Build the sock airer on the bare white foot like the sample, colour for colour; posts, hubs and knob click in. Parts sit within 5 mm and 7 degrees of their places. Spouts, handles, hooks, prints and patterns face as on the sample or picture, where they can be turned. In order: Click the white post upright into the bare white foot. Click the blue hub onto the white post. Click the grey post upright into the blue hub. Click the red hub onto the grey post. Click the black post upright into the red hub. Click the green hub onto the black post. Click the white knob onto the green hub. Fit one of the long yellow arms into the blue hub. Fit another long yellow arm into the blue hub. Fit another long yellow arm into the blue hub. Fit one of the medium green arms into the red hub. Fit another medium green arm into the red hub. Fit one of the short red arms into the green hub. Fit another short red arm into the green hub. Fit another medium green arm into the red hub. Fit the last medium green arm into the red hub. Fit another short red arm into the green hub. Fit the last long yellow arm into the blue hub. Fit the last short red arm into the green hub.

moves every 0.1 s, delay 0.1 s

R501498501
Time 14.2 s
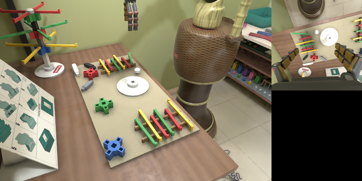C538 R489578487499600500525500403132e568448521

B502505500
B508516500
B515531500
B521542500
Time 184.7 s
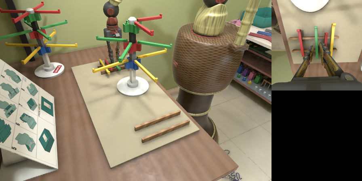C538 R465634505499600500410499456023e522476508

R501517500
R501509500
hold
hold
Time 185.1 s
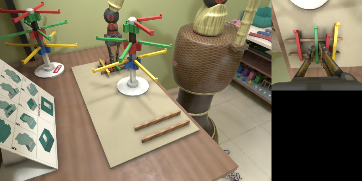C538 R465641505499600499410499456013e518481508

hold
hold
R501499500
hold
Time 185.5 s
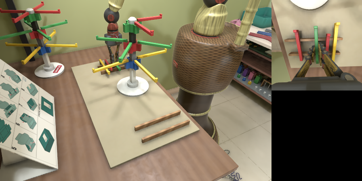C538 R465641505499600499410499456012e518481508

hold
hold
R501488500
R501477500
R504463499500497500500
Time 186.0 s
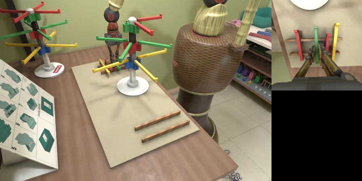C538 R465639505499600499410499456011e519480508

R511456497500492500500
R516453495500482500500
R520455493500471500500
R522461492501462499500
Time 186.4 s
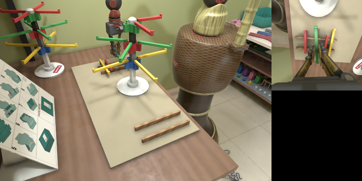C538 R470622504498600499419498441011e529468507

R521465492501458499500
R521468492500457499500
R520468493500457499500
R521468493500457500500
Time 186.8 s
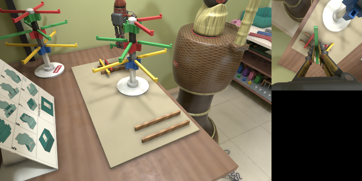C538 R478608500499600499464499407011e542458506

R521468493500456500500
R521468492500457500500
R521469493501457499500
R521469493501457499500
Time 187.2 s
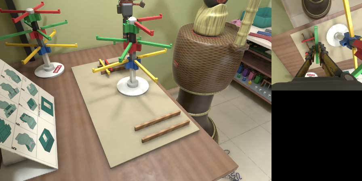C538 R486596497498600499523500403011e556450506

R520469492500457499500
R520469491500457500500
R520470491500457500500
R520471488500461499500
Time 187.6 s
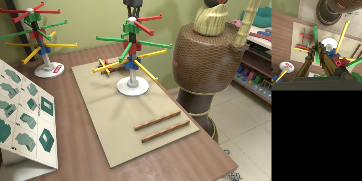C538 R494584494498600500574501433011e570444506

R518474485500467499500
R513481480500476499500
R508489477500484499500
R503495480500491500500
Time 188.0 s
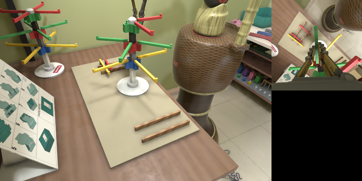C538 R501575487499600500595501469011e581441506

R499499486499496500500
R499500493
R500499497
hold
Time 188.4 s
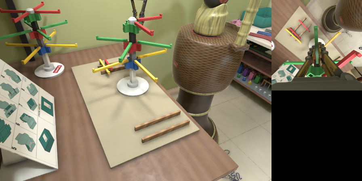C538 R501575481499600500597501475011e580441505

hold
hold
R500499501
hold
hold
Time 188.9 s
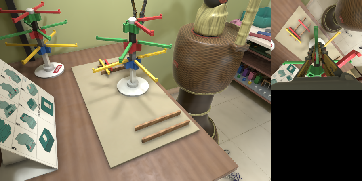C538 R501575481499600500597501475011e580441505

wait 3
R501499502
hold
hold
R501498502
hold
hold
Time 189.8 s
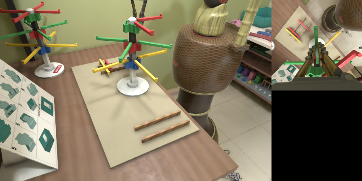C538 R501575481499600500597501475011e580441505

R500500502501500500500
R500502503
R500503502
R500502502
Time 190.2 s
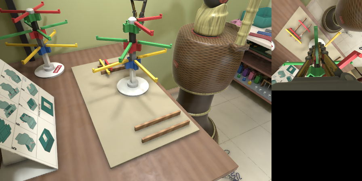C538 R500576481499600501597501475011e579441505

R501503502
R501506502
R502510501
R501511501
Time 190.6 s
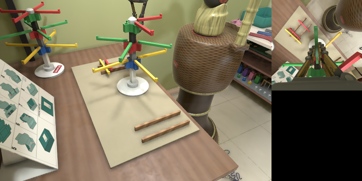C538 R500578481499600500597501475011e578442504

R501509502
R501504502
Re491498497
R501499501
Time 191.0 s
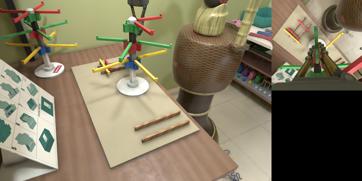C538 R500582481499600500597501475011e576443504

hold
hold
hold
R501498502500500500511
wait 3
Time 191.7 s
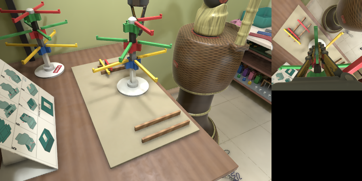C538 R500582481499600501597501475011e575442503

hold
R501499501
hold
hold
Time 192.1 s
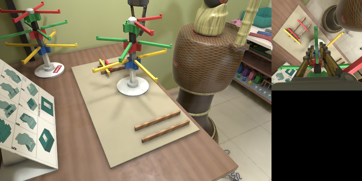C538 R500582481499600501597501475023e575442503

R500494501
R500486502
R497480504500500500494
R491479507500499500500
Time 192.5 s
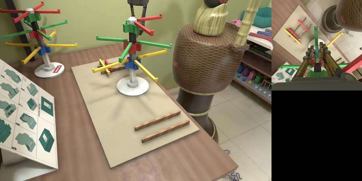C538 R500580481499600501597501475023e576442504

R482485509500497500500
R475493512500495500500
R471508515500492500500
R469522516500487500500
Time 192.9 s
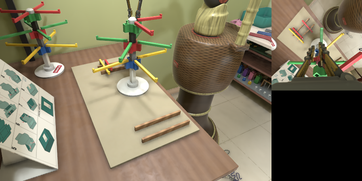C538 R494574484499600501598501478017e575442504

R467536518500484500500
R466545518500482501500
R466551519499481501500
R467553519499480501500
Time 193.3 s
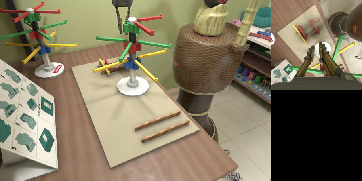C538 R480587491500600500600500498017e557448504

R467553519500481501500
R468554518500481502500
R469553517500482502500
R472550516500485502500
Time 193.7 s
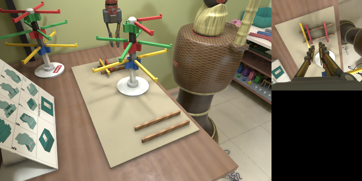C538 R466609498500600500597500525017e536461505

R477542513500490502500
R484534509500494501500
R490523505
R496515503500498501500
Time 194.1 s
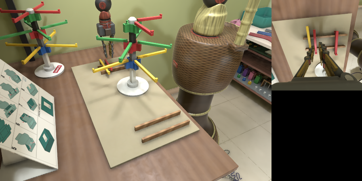C538 R456627503500600499592500540017e521475507

R498508501
R500504500500500501500
R501501500
hold
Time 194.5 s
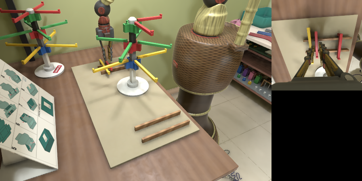C538 R455632504500600499591501541017e518479507

hold
R501499500
hold
hold
hold
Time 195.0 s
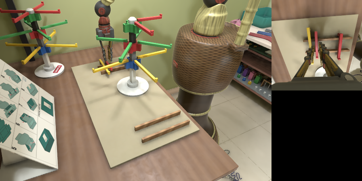C538 R455632504499600499591501541017e518479507

hold
hold
R501498500
R501498499
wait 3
R501504500
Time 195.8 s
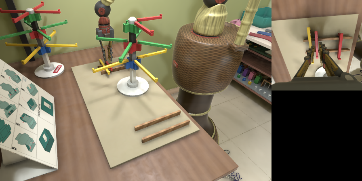C538 R455632504499600500591501541017e518479507

R501510500
R501515500
R500515500
R501513500
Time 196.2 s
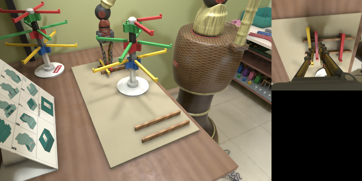C538 R454637504500600500591501541017e516482507

R501509500500500501483
R501504500
R501502500
hold
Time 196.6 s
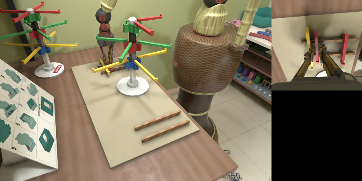C538 R454641504499600500591501541016e514485507

hold
hold
R501489500
R501477500
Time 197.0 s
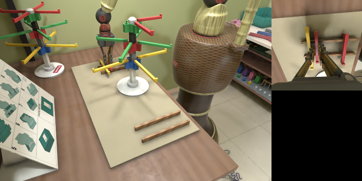C538 R455641504499600500591501541012e514485507

R502459498500501500500
R505445495500503500500
R508435490500509500500
R511433487500515499500
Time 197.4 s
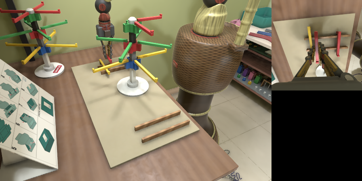C538 R456624502498600500592502538011e521475506

R513432484500522499500
R513432483500528499500
R513432482500531499500
R513434481500532499500
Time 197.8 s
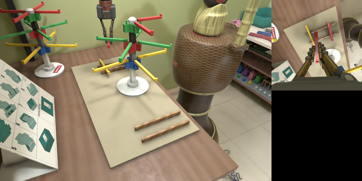C538 R461597496498600500600502507011e538460505

R511439477499532499500
R509446471499531499500
R507452461499531499500
R506455451500532499500
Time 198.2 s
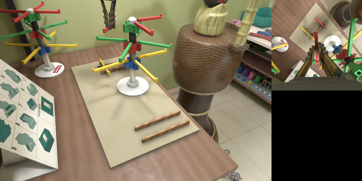C538 R465574486498600500593502464011e552450503

R505457445500533499500
R506459443499533500500
R508462445499529500500
R512467449499524500500
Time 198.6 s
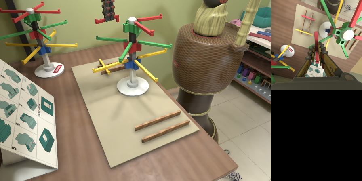C538 R467558464498600501569502427011e558447497

R516476458499517500500
R519487467499511500500
R518496479499505499500
R513501489499502499500
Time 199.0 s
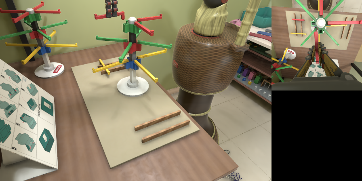C538 R473550448498600501552502414011e562446492

R508503496
R504502499
R502500500
R501499501
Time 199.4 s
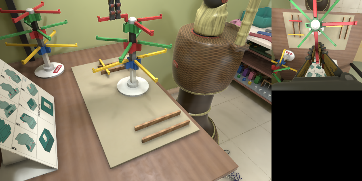C538 R476552445499600500551501414011e563445491

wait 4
R501498503
hold
hold
hold
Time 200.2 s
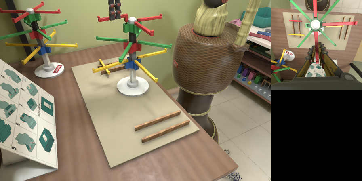C538 R476552446499600500551500414011e563445491

R500501502500501501500
R499503502
R500506502
R501509502
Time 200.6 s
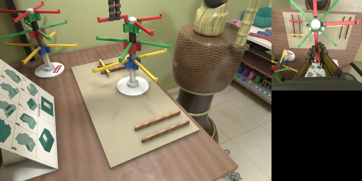C538 R475553446498600500550501413011e563445491

R501512502
R501512502
R501508501
R501503501
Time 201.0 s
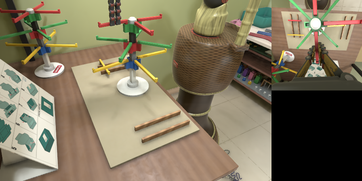C538 R475558446498600500550501413011e562446491

hold
R501499502
hold
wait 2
R501498501500500500511
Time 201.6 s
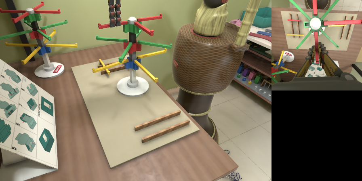C538 R475559446498600500550501413011e561447490

hold
hold
hold
hold
hold
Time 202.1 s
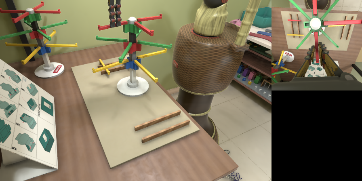C538 R475559446498600500550501413019e561447490

R501494502
R501486502
R498479505500501500500
R495478511500502500500
